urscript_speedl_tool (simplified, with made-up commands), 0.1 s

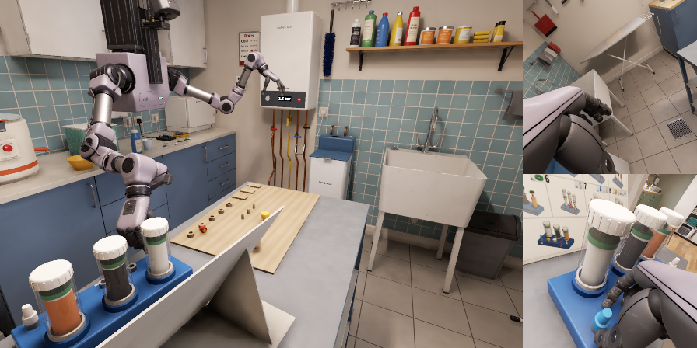R -288 424 610, 26 97 2, -10 5 -99, 15, tips 14 26 124, 22 67 125, 5 44 72, -11 40 64, -27 38 58. L 68 73 1651, 0 100 0, -97 0 25, 96, tips 15 12 123, 26 -105 124, 5 -106 125, -16 -106 122, -40 -102 103. Base. Camera 496, 0 33 94, 100 -1 0

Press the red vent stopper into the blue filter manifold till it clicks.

right: speedl(in_tool([0.041, -0.007, -0.152, 0.00, 0.00, 0.00]), a=5)
right: rq_move(217)
right: set_thumb([0.000, 0.000, 0.000])
right: set_index([0.004, 0.011, 0.000])
right: set_middle([0.000, 0.000, 0.000])
right: set_ring([0.000, 0.000, 0.000])
right: set_little([0.003, 0.000, 0.011])
left: speedl(in_tool([0.000, 0.000, 0.000, 0.00, 0.00, 0.00]), a=5)
left: rq_move(0)
left: set_thumb([0.000, 0.000, 0.000])
left: set_index([0.000, 0.000, 0.000])
left: set_middle([0.000, 0.000, 0.000])
left: set_ring([0.000, 0.000, 0.000])
left: set_little([0.000, 0.000, 0.000])
set_base([0.000, 0.000, 0.00])
